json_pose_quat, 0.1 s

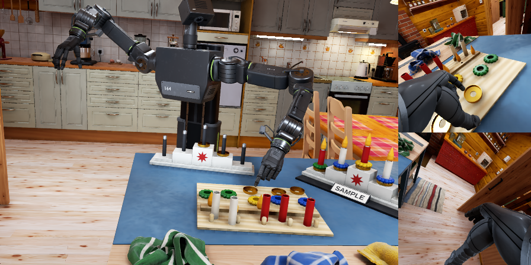R 493 -282 337, 0 0 -100, 100 0 0, 81, tips 13 -10 103, 18 89 104, 3 90 105, -11 90 102, -24 88 86. L 467 481 45, 4 -34 -94, -99 -13 0, 38, tips 13 -5 104, 12 -74 105, 5 -37 62, -9 -34 56, -18 -33 50. Base. Camera 1519 724 480, -88 -39 -26, -42 91 7
{"right": {"position": [0.493, -0.282, 0.337], "rotation": [0.000, -0.707, -0.707, 0.001], "gripper": 0.081, "thumb": [0.013, -0.010, 0.103], "index": [0.018, 0.089, 0.104], "middle": [0.003, 0.090, 0.105], "ring": [-0.011, 0.090, 0.102], "little": [-0.024, 0.088, 0.086]}, "left": {"position": [0.467, 0.481, 0.045], "rotation": [0.115, 0.739, -0.651, 0.131], "gripper": 0.038, "thumb": [0.013, -0.005, 0.104], "index": [0.012, -0.074, 0.105], "middle": [0.005, -0.037, 0.062], "ring": [-0.009, -0.034, 0.056], "little": [-0.018, -0.033, 0.050]}, "base": [0.000, 0.000, 0.000]}

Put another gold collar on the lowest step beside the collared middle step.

{"right": {"position": [0.494, -0.282, 0.336], "rotation": [0.000, -0.707, -0.707, 0.000]}, "left": {"position": [0.471, 0.479, 0.048], "rotation": [0.120, 0.738, -0.650, 0.135], "thumb": [0.013, -0.004, 0.104], "index": [0.012, -0.073, 0.105]}}
